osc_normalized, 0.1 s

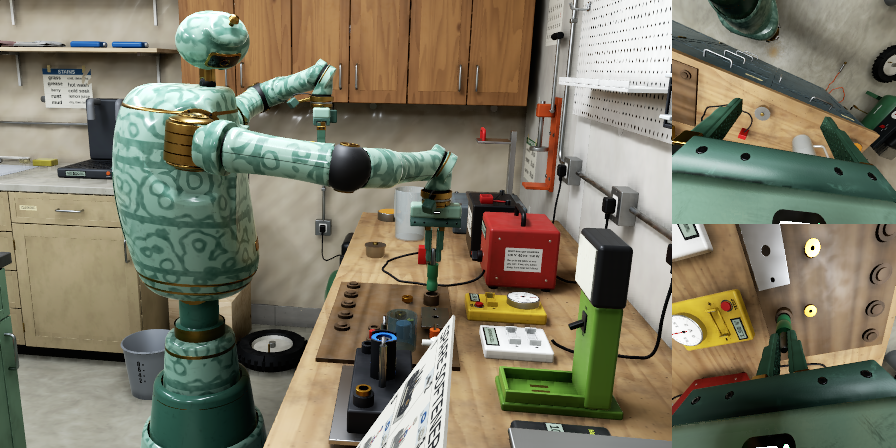R 560 -124 127, 0 0 -100, -99 14 0, 11. L 309 341 310, 0 0 -100, 0 100 0, 110. Base. Camera 276 -1489 542, 4 97 -24, 100 -4 1

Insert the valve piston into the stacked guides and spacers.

[-0.023, -0.060, 0.096, 0.000, 0.000, 0.000, 0.87, 0.000, 0.000, 0.000, 0.000, 0.000, 0.000, -1.00, 0.000, 0.000, 0.000]
